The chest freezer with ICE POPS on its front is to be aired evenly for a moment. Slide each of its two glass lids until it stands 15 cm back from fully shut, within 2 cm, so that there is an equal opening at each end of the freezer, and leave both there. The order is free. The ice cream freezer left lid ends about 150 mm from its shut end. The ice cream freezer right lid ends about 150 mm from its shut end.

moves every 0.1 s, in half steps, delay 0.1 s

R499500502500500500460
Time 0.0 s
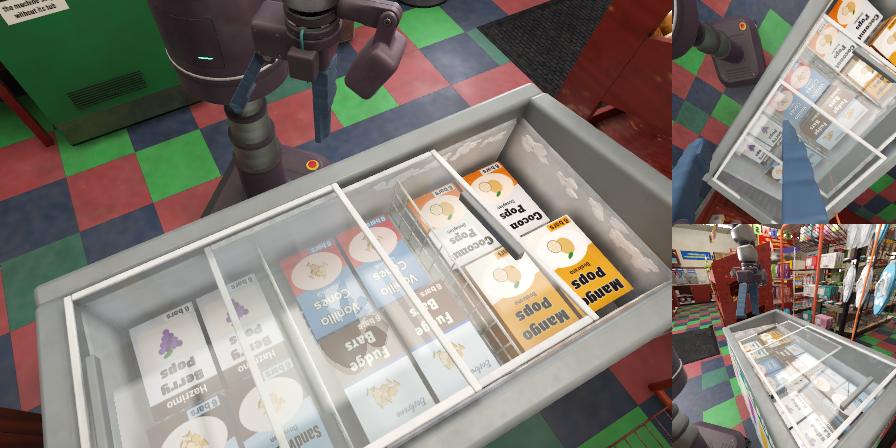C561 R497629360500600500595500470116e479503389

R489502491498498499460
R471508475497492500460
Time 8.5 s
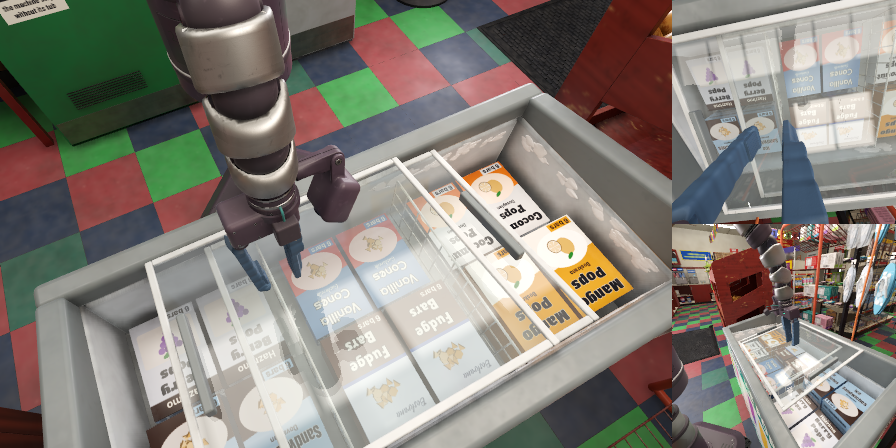C561 R489664319505599488589501546040e473539360

R600500558
R600500558503498500500
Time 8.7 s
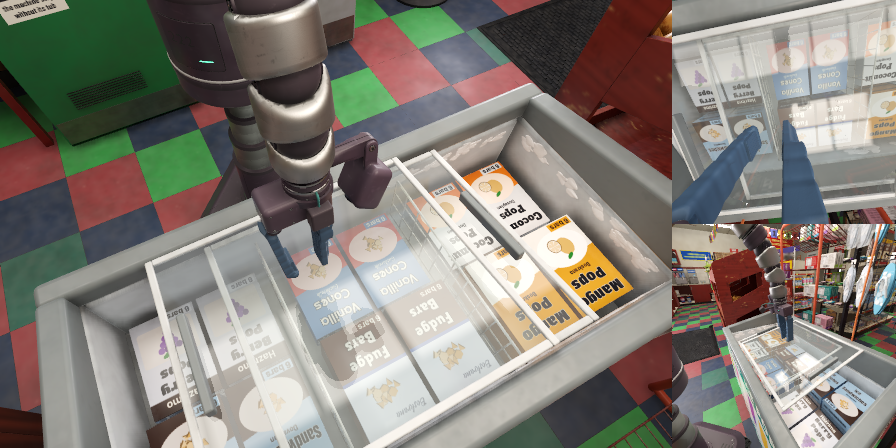C561 R500664325504599489589501546040e482538364

R600500558
R599500555500500497500
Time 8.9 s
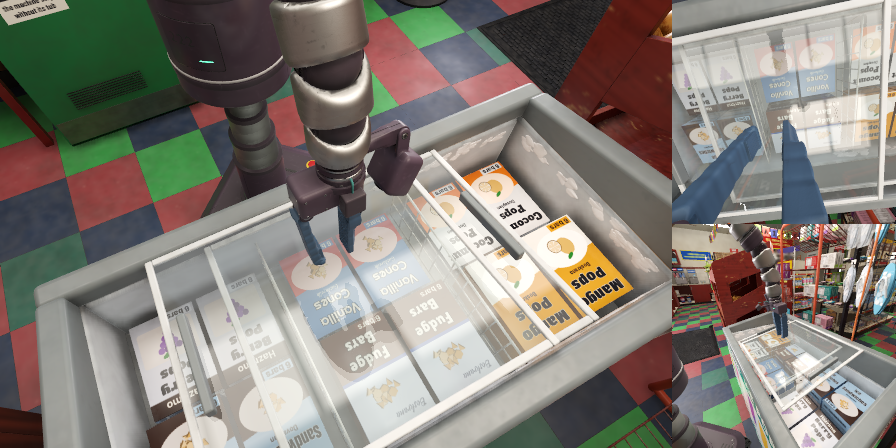C561 R510664330504599490589501546040e491538368

R598500554498500496500
R597498555
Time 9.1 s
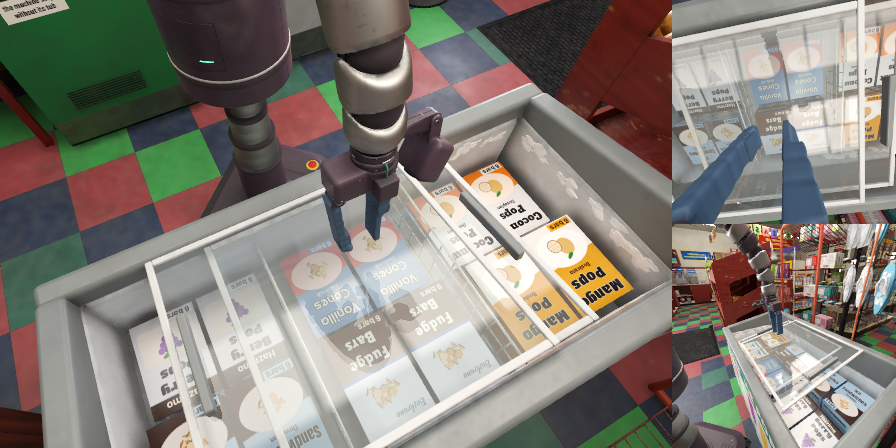C561 R521664336504599489589501546040e500539373

R599498555498500496500
R598500554497500495500
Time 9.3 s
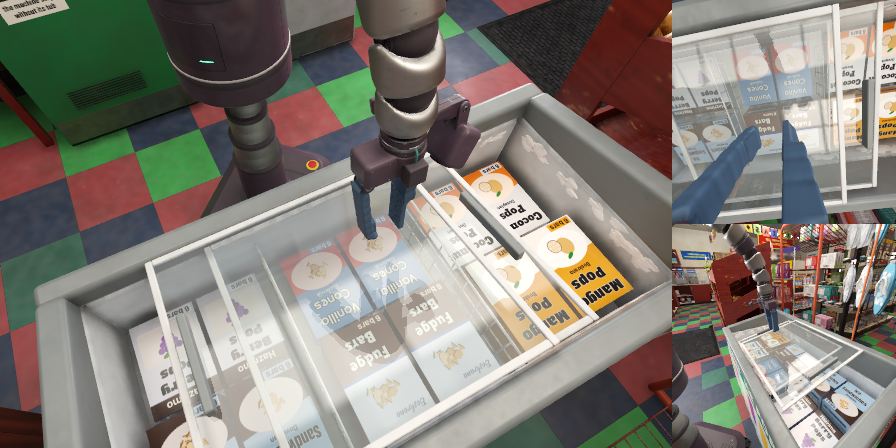C561 R532664342504599489589502546040e508539379

R598500554495498493500
R599500555495500493500
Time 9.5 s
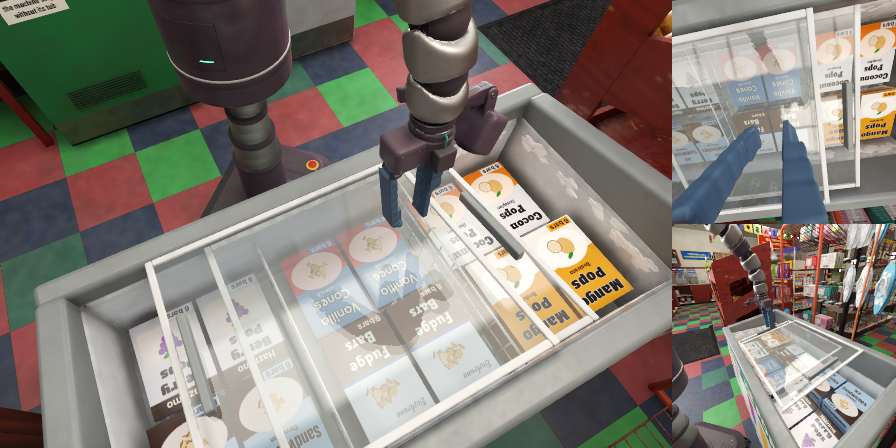C561 R543664347505599487589501546040e515540385

R595506554495500496500
R596516552495498496500
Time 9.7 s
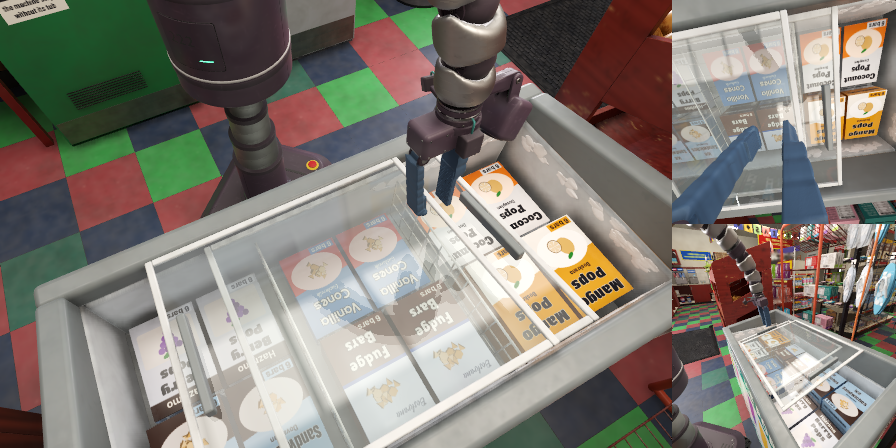C561 R554664353507599485589501546040e522541392

R592526544495498493500
R579536536493500492500
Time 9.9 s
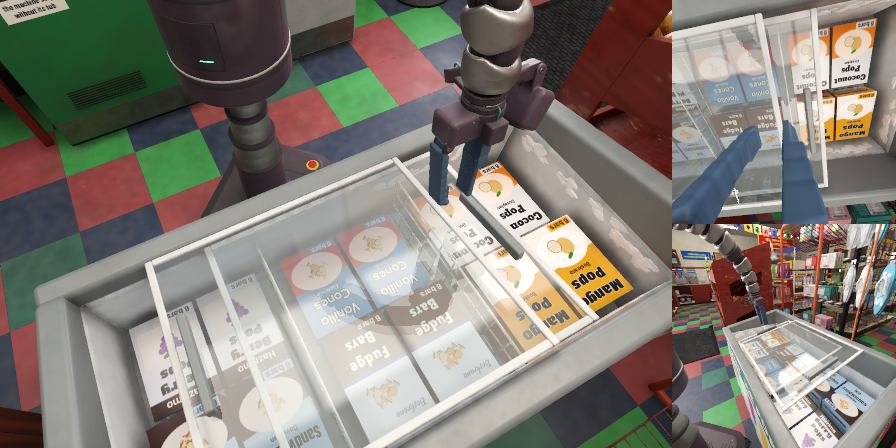C561 R565666359507598483589502546040e528545397

R560542527495500493500
R540540516498498493500
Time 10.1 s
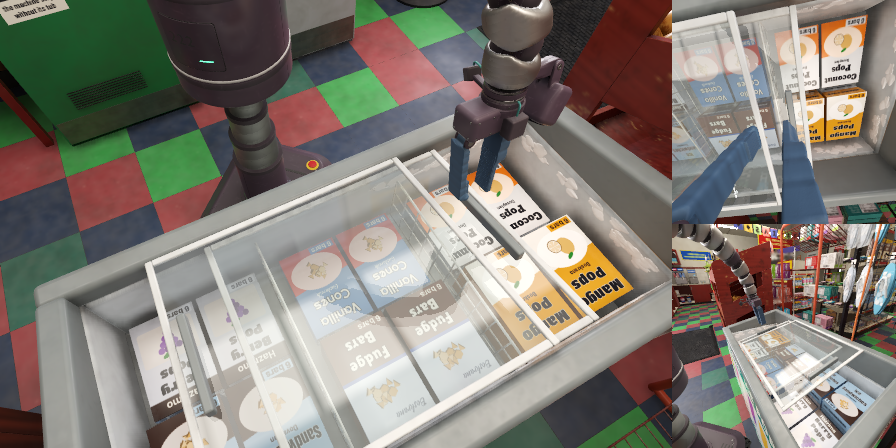C561 R574669363508598480589502546040e533551401

R522528507
R503514502498500496500
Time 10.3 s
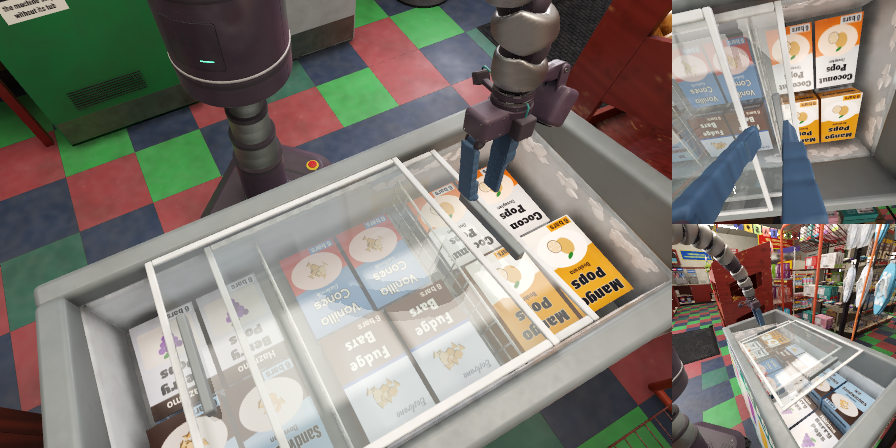C561 R579674365509597479589502546040e535556402

hold
hold
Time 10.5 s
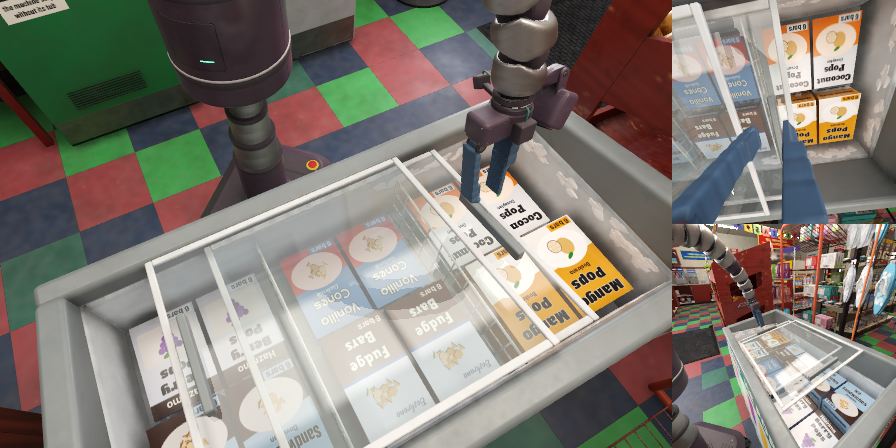C561 R580676365510597479589501546040e535558402

hold
hold
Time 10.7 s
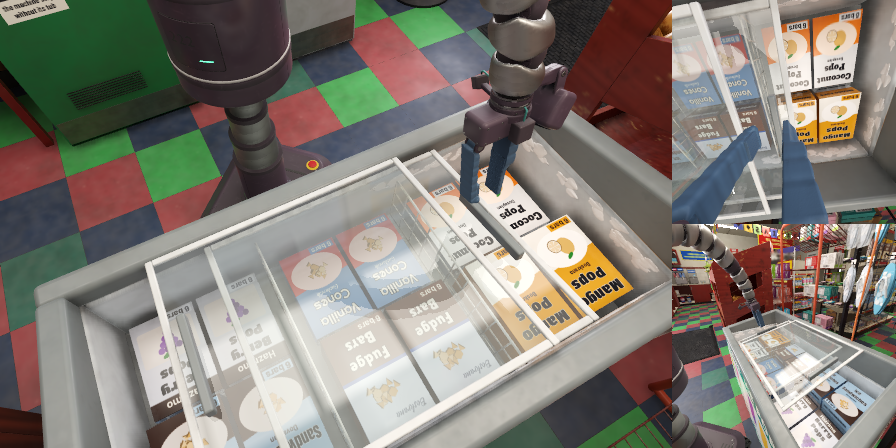C561 R580676365511597478589501546040e535557402

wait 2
R498498499
hold
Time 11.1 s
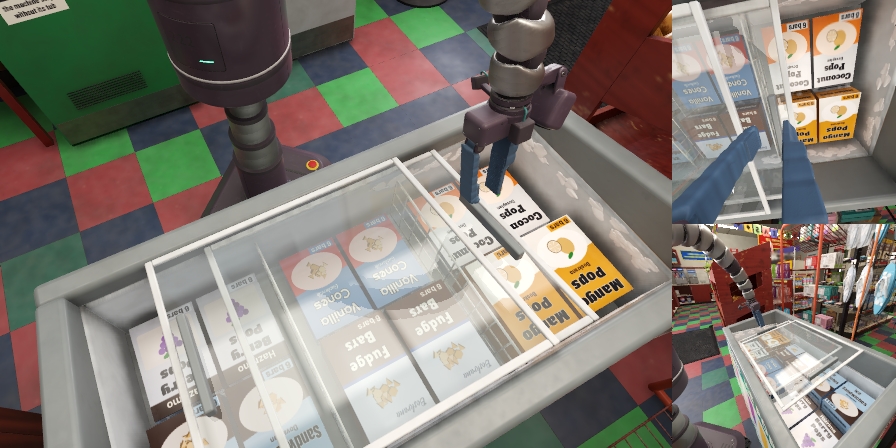C561 R580676365511597478589500546040e535557402

hold
hold
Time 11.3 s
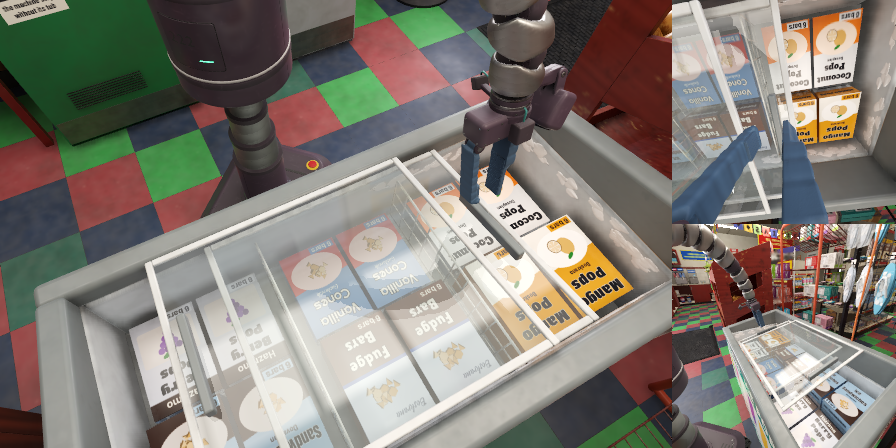C561 R580676364511597478589500546040e535557402

R501534496
R506568489
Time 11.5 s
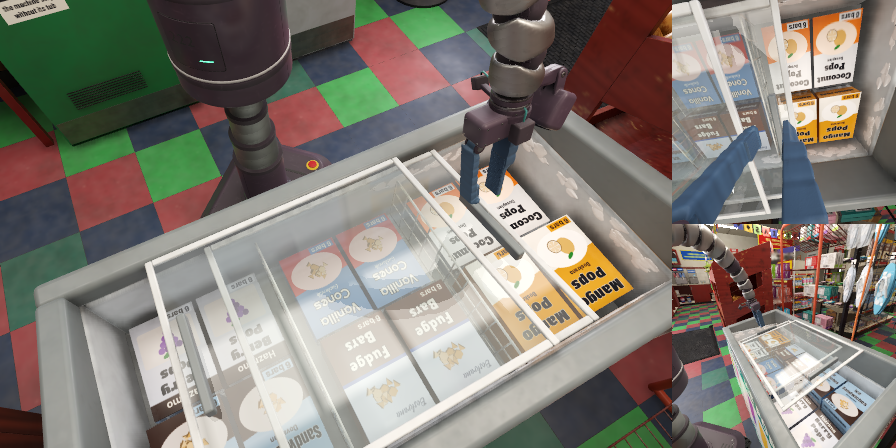C561 R580676364511597478589500546040e535557402

R506572489
R502552494
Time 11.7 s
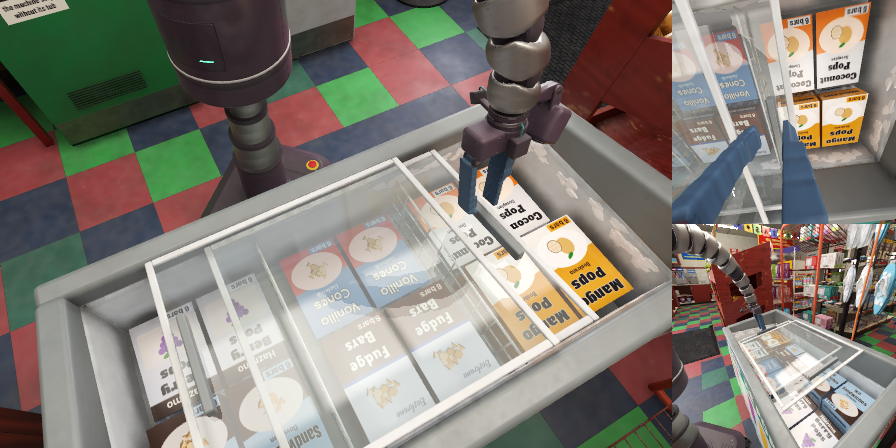C561 R581685363510597479589501546040e536565399

R497528498
hold
